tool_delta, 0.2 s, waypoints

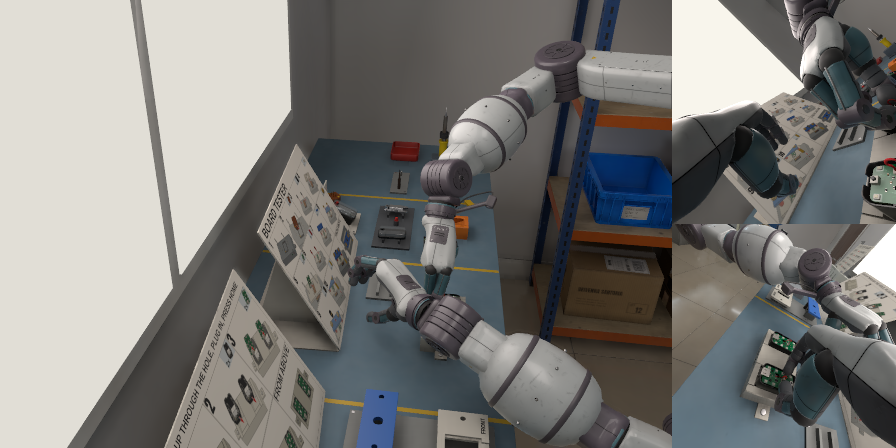R 215 812 1125, -1 100 0, -30 0 -95, 3, tips 24 42 133, 26 75 135, 8 54 93. L 63 771 1070, -51 70 49, 29 68 -67, 57, tips 21 -19 153, 30 -97 155, 5 -97 154. Base. Camera 1660, 0 49 87, 100 0 0

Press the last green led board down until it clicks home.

R500500498500500501499t500500500i500500500m500500500 L500501500500501501501t500500500i500500500m500500501 B500500500
